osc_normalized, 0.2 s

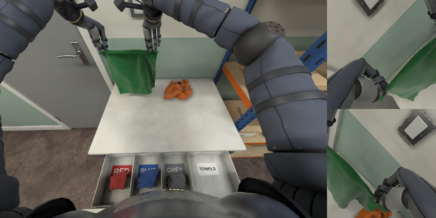R 674 10 1124, 0 0 -100, 99 15 0, 0, tips 16 38 125, 22 53 126, 6 51 126, -12 47 121, -28 49 109. L 687 225 1125, 0 0 -100, -96 27 0, 0, tips 12 -39 125, 20 -52 126, 5 -52 126, -13 -47 121, -27 -49 110. Base. Head -5 52. Camera 126 -6 1355, 61 -5 -79, -9 -100 0

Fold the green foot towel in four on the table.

[-0.015, 0.006, -0.065, 0.000, 0.000, 0.000, 1.00, 0.000, 0.000, 0.000, 0.000, 0.000, 0.000, 0.000, 0.000, 0.000, 0.000, 0.000, 0.000, 0.000, 0.000, 0.000, -0.015, 0.000, -0.067, -0.001, -0.007, 0.000, 1.00, 0.000, 0.000, 0.000, 0.000, 0.000, 0.000, 0.000, 0.000, 0.000, 0.000, 0.000, 0.000, 0.000, 0.000, 0.000, 0.000, 0.000, 0.000, 0.000, 0.000]
